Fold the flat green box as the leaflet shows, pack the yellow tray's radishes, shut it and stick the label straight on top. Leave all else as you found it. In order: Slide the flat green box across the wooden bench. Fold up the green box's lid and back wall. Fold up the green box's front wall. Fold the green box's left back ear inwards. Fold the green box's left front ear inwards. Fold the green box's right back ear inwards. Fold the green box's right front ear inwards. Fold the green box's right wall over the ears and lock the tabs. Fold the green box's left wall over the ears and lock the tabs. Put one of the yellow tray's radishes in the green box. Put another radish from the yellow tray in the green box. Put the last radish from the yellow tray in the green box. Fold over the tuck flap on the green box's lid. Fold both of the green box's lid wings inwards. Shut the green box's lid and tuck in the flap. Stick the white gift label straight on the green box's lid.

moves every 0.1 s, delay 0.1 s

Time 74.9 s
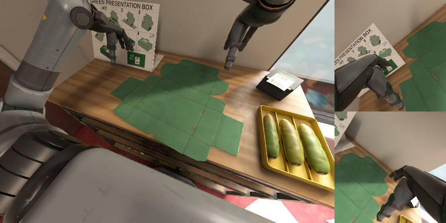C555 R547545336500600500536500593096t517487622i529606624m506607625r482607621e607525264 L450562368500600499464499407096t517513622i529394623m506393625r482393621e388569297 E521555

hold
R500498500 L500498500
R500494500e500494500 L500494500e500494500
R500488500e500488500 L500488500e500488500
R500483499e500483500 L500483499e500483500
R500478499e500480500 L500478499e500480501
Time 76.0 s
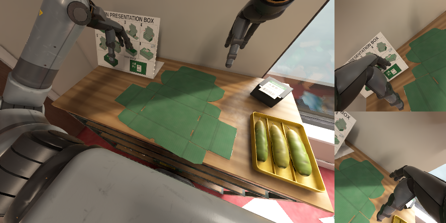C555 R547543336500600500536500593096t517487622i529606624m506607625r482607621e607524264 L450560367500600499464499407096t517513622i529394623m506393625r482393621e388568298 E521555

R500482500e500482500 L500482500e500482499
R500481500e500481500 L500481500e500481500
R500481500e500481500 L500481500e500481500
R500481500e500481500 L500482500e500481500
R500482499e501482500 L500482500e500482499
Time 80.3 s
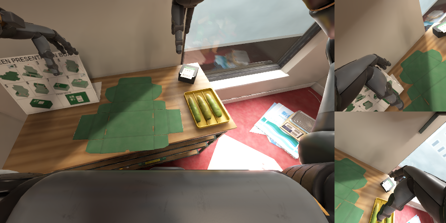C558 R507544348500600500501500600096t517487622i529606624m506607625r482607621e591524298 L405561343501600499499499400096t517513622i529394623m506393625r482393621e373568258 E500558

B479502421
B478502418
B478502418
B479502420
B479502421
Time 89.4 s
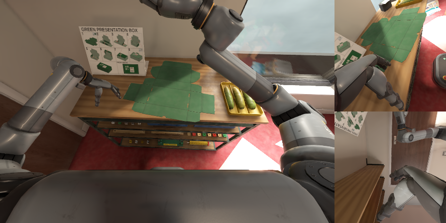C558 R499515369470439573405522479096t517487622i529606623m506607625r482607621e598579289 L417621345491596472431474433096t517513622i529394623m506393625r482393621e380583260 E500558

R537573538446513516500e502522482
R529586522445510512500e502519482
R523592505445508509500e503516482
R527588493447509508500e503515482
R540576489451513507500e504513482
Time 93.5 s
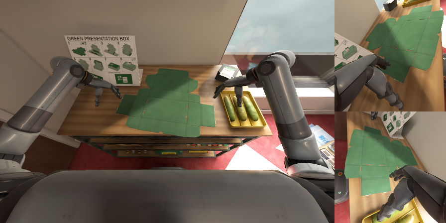C558 R573609336508596472432526568096t517487622i529606623m506607625r482607621e605596257 L417621345491596472431474433096t517513622i529394623m506393625r482393621e380583260 E500558

hold
Lt517491502i501493497m500497500
Lt548462497i502482491m500484497r499493497
Lt560432480i503470480m500471491r498480491
Lt539412460i503472478m500464482r497474486
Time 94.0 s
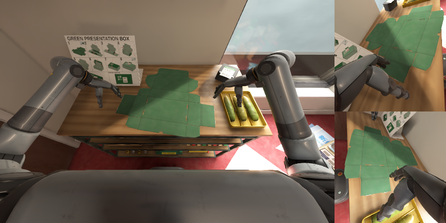C558 R573609336508596472432526568096t517487622i529606623m506607625r482607621e605596257 L417621345491596472431474433087t563480620i531377615m506377622r481385618e380583260 E500558

Lt497418454m500471481r497473482
Lt478447469i501494493m500484487r498486489
Li500496495m500493493r499491491
Lr499495494
Lt495497499
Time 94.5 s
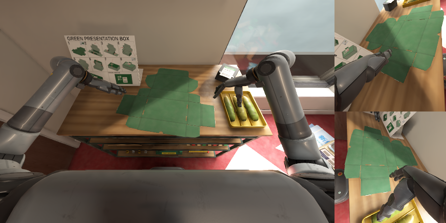C558 R573609336508596472432526568096t517487622i529606623m506607625r482607621e605596256 L417621345491596472431474433029t560398574i533358597m506348602r478358599e380583260 E500558

Rt517509502i501507497m500503500r500501500
Rt548538497i502518491m500516497r499507497
Rt560568480i503530480m500529491r498520491
Rt539588460i503529478m500536482r497525486
Rt497583454i502518484m500528481r497527482
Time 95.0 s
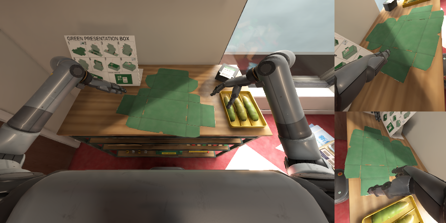C558 R573610336508596472432526568069t581549605i532634606m506636616r480625613e605596256 L417621345491596472431474433028t558397574i533357596m506347602r478356597e380583260 E500558

Rt478553469i501506493
Ri500503496m500507493r499509491
Rt488507498r500503496
R500501500r500502497 L500500501
R500507501500501500500i500501499r500502498e505496496 L500503506500501500500
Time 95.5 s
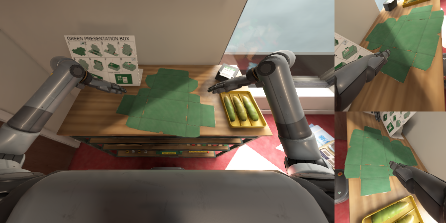C558 R573610336508596472432526568028t559603574i533642597m506652602r478643598e605596256 L417621345491596472431474433028t558397574i533357596m506347602r478356597e380583260 E500558

R501516502500503500500e509493491 L500507513500503500500
R502528503500506500500e504499488 L500514525500506500500
R502539504500509500500 L500519534500508500500
R501546505500509500500 L500525534500507500500
R501546504500507500500 L500529529500506500500
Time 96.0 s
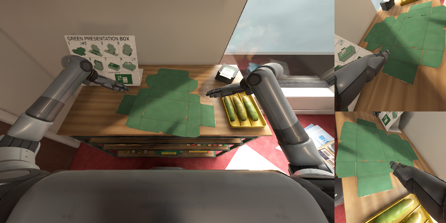C558 R574626338505596471440526576028t558603574i533643597m506653602r478644597e605598250 L417629358489596473424474440028t558397574i533357596m506347602r478356597e386585273 E500558

R501539502500504500500 L500529518501504500500
R500532500 L500525509501502500500
R500520500501501500500 L499518502
R499511500 L500510500
L500505500
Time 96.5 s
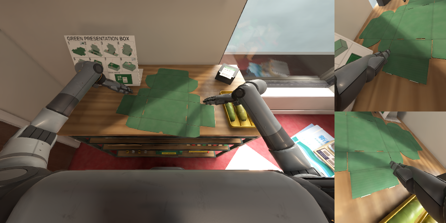C558 R574641338504596471444526579028t558603574i533643597m506653602r478644597e603601248 L417641364488596473422474443028t558397574i533357596m506347602r478356597e391587278 E500558

hold
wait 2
R500501500 L500500500
R500504500 L500503500
R500506501 L500505501
R500506501 L501506501
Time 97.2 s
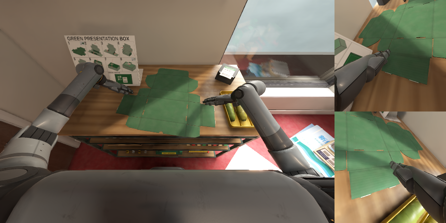C558 R574642338504596471444526579028t558603574i533643597m506653602r478644597e602601248 L417642364488596474422474443028t558397574i533357596m506347602r478356597e392588278 E500558

R500506501 L501506501
R500505501 L501505501m500500499
L501505501
hold
Lm500501501
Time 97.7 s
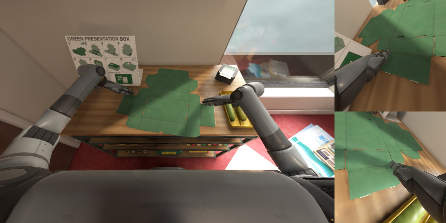C558 R574644339503596473443524579029t558603574i533643597m506653601r478644597e602602248 L418644365488596474422475443028t558397574i533357596m506347601r478356597e392589279 E500558

L500503500m500500501
hold
L501503500m500501502
hold
Rm500499502
hold
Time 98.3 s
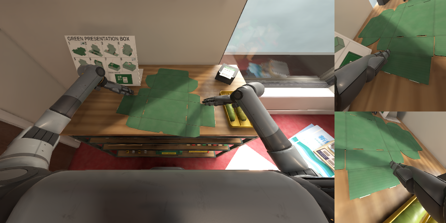C558 R574644339503596473443524579029t558603574i533643597m506654601r478644597e602602248 L418645365489596475422476443028t558397574i533357596m506346600r478356597e392589278 E500558

R500504499m500498502 L500504498
R501504496498499499500m500497503 L500504494
R502503490497498499500r500501499 L500504487498499501500m500503503
R503503483497496499500m500497504 L500503479
R504503477498495499500m500496505r500500499 L499502472498498502500
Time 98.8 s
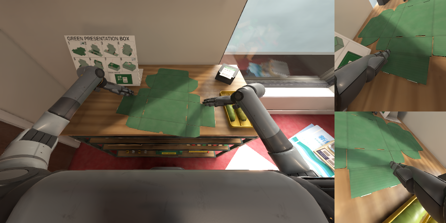C558 R574644336504596473442524578030t558603574i533643597m506656598r478646596e603601244 L418645361489596475422476442029t558397574i533357596m506344598r478355596e390590272 E500558

R504502474498495499500r500500499 L499502469498497502500m500505506
R504502473498495499500m500494507r500499500 L499502468498498501500r500501501
R505503473498495499500m500494507r500499502 L499503469498498501500m500506506
R505503474497495499500m500493507 L499503469498498501500m500506507
R504502476497495499500m500493508 L499502468498498501500m500506507
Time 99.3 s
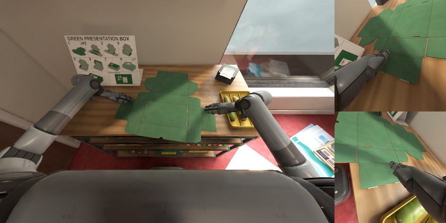C558 R576644325506596474436524573030t558603574i533643597m506656598r478645595e605600234 L417645347490596475425476438029t558397574i533357596m506345599r478356597e384590260 E500558

R503503480497496499500m500493508r500500499 L499502468498497501500
R503503485m500493508r500500499 L499503469497497501500m500507507
R502503491498498499500m500492508 L498503469497498501500m500507507
R501504496m500492509r500499501 L499503469498498501500m500507508
Rm500492509 L499503469498498501500m500507508
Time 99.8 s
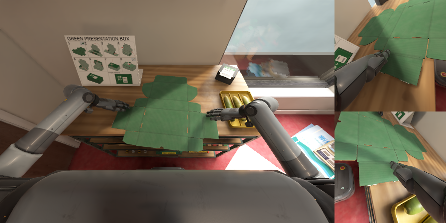C558 R577644317507596474432523569029t558603574i533643597m506655599r478645595e605597227 L417644332491596474429476434028t558397574i533357596m506346600r478356597e380588245 E500558

R500503497497500498500m500492509 L499503470497498501500
Rm500491509 L499503475497498501500
R501504498 L499503482
Rm500491510 L499503488
Rm500491510 Lm500507508
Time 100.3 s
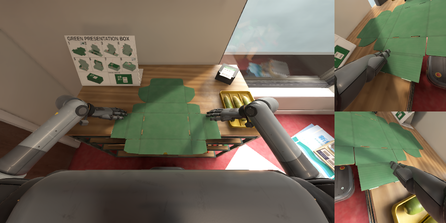C558 R577644317507596474432523570029t558603574i533643597m506654600r478644596e605597226 L416644319493596474431476431028t558397574i533357596m506347601r478356597e378584231 E500558

Rm500490510
Rm500490510
Rm500490511
Rm500490511
R501504497m500489511 L500503497
R501504496m500490510 L500503496
R501504495m500489511
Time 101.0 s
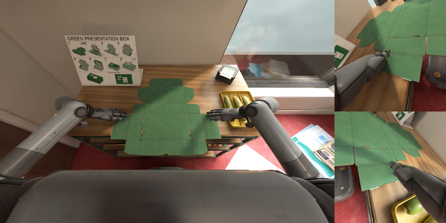C558 R577644317507597475432523570029t558603574i533643597m506654601r478644596e605597226 L416644318493596474431477431028t558397574i533357596m506346601r478356597e378584230 E500558

R501504494
R501504494
Rm500489511 L500504497
Lm500508507
hold
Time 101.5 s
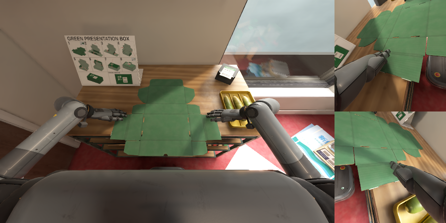C558 R577644315507597475432523570029t558603574i533643597m506653601r478644596e605597225 L416644317493596474431477431028t558397574i533357596m506346601r478356597e378584230 E500558

R501504497m500489511
Lm500508508
R499500498497499499500m500488511 L499500500498501501500
R495494499499498499500 L497495504499502500500m500509509
R488489500502496500500 L495489512500503498500m500509509
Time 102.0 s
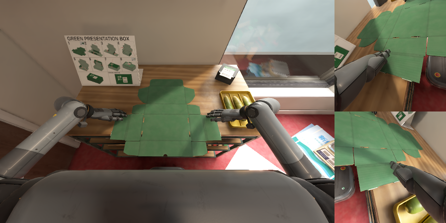C558 R577643315506597475432523569027t558603574i533643597m506649605r478644596e605597225 L416644318493596475431477432027t558397574i533357596m506349603r478356597e378584230 E500558

R480485500505495502500m500493506 L494485522503505494500m500505505
R472489498508494506500m500503497 L495487530505507491500m500497497
R466499493510493509500m500508493 L496495534505508489500m500493494
R463509490512493511500m500509492 L497503535505509487500m500493494
R462513489512493512500m500506494 L499507536505509486500m500495495
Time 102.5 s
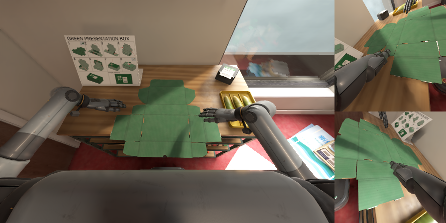C558 R562640314499599489423506563026t558603574i533643597m506647607r478644596e603599221 L414639332506598481421493439026t558397574i533357596m506351605r478356597e379586240 E500558

R462514488512493512500m500504496 L500509536505509486500
R462515487512493512500m500503497e479507477 L499510536505509486500
R462516488512493512500e479507479 L499511536505509487500
R463516489512493512500e481505484 L499511536506508487500
R467517491510494510500e485504489 L500512534505508487500
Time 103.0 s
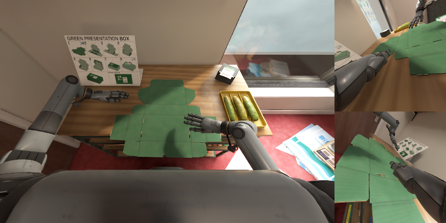C558 R541648308476597510417475550029t558603574i533643597m506653601r478644596e592602208 L415644352529595487413521455028t558397574i533357596m506347602r478356597e387593261 E500558

R474520493507495508500e488505495 L501514530504507489500
R481520497506496506500 L502514522503505492500
R487519500506498504500 L502513512502503496500
R492515502508499502500 L501509505501501499500
R496509503512500501500
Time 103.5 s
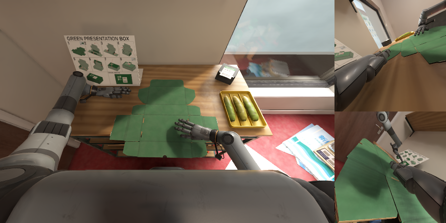C558 R528658307464590523418457538029t558603574i533643597m506653601r478644596e585606205 L417651364543589489414538465028t558397574i533357596m506347602r478356597e400590285 E500558

R499504504515500500500 L499501500
R501502505517500500500
R501501505518500500500
R501502505519500499500
R501502505519500499500t500500499
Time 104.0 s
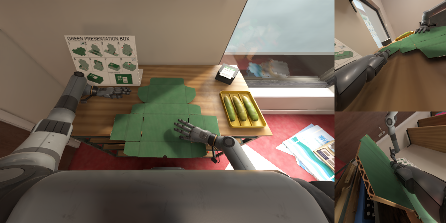C558 R528659311463579550418447523028t557603574i533643597m506653601r478644596e581605201 L417651364543590489414537465028t558397574i533357596m506347602r478356597e401590286 E500558

R501502505517500499500t501500499
R501502505514500500500t501500499
R501502503511500500500t500501500
R501502502507500499500
Rt501500501
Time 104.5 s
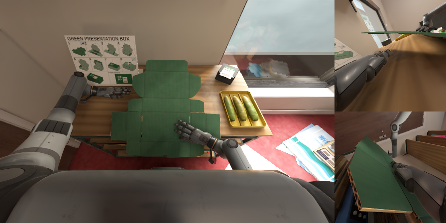C558 R528658313463566566418444511028t556604573i533643596m506653601r478644596e577607200 L417651364543590489414537465028t558397574i533357596m506347602r478356597e401590286 E500558

Rt503499501
hold
Rt501499501i500499501
Rt503499500
hold
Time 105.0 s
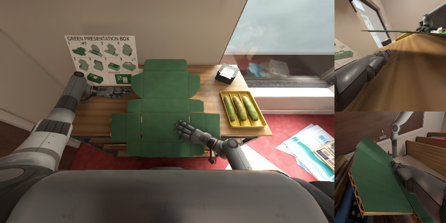C558 R528658313463565567418444510028t557604574i533643596m506653601r478644596e576607200 L417651364543590489414537465028t558397574i533357596m506347602r478356597e400590286 E500558

Rt503499500 L508501501
Rt504498500i500499501 L519501501500501500500
L534501502500502500500
L546500504500502499500
L552501504500502499500
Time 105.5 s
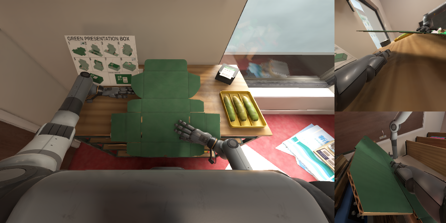C558 R528657313463565567418443510028t557603574i533643596m506653601r478644596e576607200 L430652365543589488413537467028t558397574i533357596m506347602r478356597e403595283 E500558

Rt502499501 L553501503501503500500
L553500503501503500500
Rt503499501 L551500503500502500500
Ri500498502 L541497503500502500500
Rt504498500 L527493503
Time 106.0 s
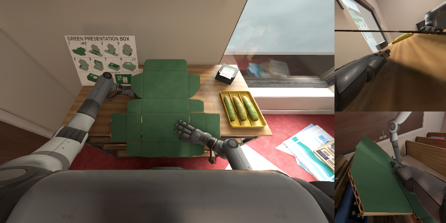C558 R528657313463565567418443510028t558603574i533643596m506653601r478644596e576607200 L455652366542590487412537471028t558397574i533357596m506347602r478356597e409599283 E500558

R501503501498500499500t504498500 L514490502
R501504499494500499500t503499500 L504490500500501499500
R501504498489501499500t503499500 L500493500501501500500
R501503497485501500500 L500497501501501500500
R501503496483500500500i500498502 L500499501501502500500
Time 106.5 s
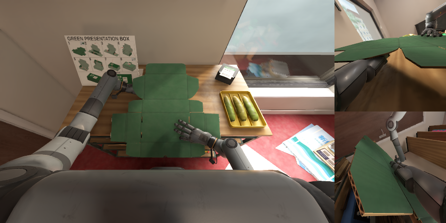C558 R528658312463573558418445517028t559603574i533642597m506653601r478644596e579606200 L461647366542590487411538473028t558397574i533357596m506347602r478356597e411600283 E500558

R500502496482499499500 L500499501501502500500
R500501495481500499500 L500498501501502500500
R500500495481500499500t499501500i500498503r500499502 L500498501501502500500
R499501496481500499500t498501500i500498503m500498502r500499502 L500498501501502501500
R500503496481500499500t499501500m500498503 L501499501t500500501
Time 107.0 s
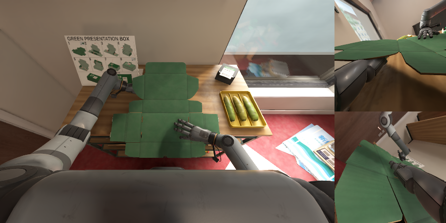C558 R528659308463587532418453533030t561602574i533642597m506655599r478647593e586604204 L460647367542590487411538477027t557396574i533357596m506347602r478356597e411599285 E500558

R500505496482500497500i500499501m500497504r501496505e502504511
R501507496484500495500r501494507e501505511 Lt501501500
R501509497486500495500t499501500i500499501r501493509 Lt502501500
R501509498488500495500m500495506
R501508498491500495500 Lt501500500
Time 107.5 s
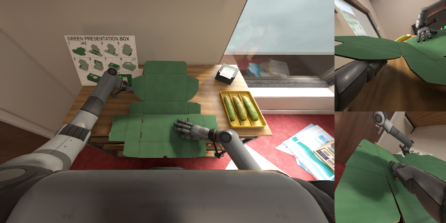C558 R528660305464593509417464543030t559603574i533643596m506656598r478648593e589606210 L461647367541590487410538478028t557397574i533357596m506347602r478356597e411599285 E500558

Rm500494507r501492509 Lt501500500
Rr501491509 Lt502500499
Rm500494507r501491510
Rm500493508r501491510 Lt503501499
R501508499m500493508r501492509 Lt504501499
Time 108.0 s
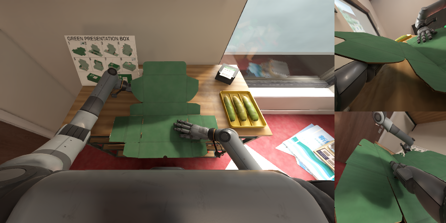C558 R528659305465593507417465544029t558603574i533643597m506655599r478647594e589606210 L461647367541590487410537477027t557396574i533357596m506347602r478356597e411599285 E500558

R501510499m500493508r501491510 Lt503501500
Rm500492508r501490511
R502510499
Rm500491509r501489512 Lt504501500
Rr501488512
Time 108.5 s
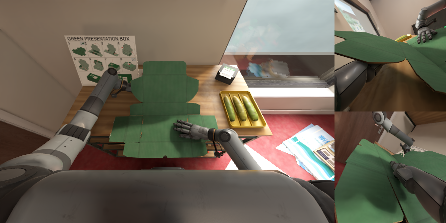C558 R528660306464593509417464543029t558603574i533643597m506654599r478646594e589606210 L461646367541590487410537477028t558397574i533357596m506347602r478356597e411599285 E500558

R502510498r501488513
Rr501487513 Lt504502499
Rm500491510 Lt503501500
R502511498r502486513 L499497497501501500500
Ri500499501m500491510r502486513 L498494493502503500500t502501500e491499494
Rm500490510r502486514 L498489485503505501500t504501500
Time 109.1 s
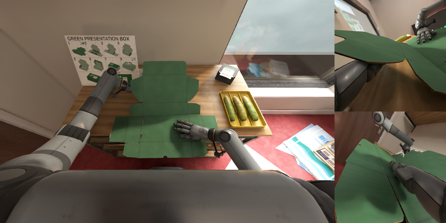C558 R528660306464593509418463543029t558603574i533642597m506654600r478646595e589606210 L460645365540591487410537479027t556396574i533357596m506347602r478356597e409599284 E500558

L497483477504506503500
R503512498m500490511 L497481470506506505500t505502500
Rr502486514 L497482467507506506500t506502500
Ri500500501r502485515 L498486465506505509500
Rm500490510 L497490465504503512500
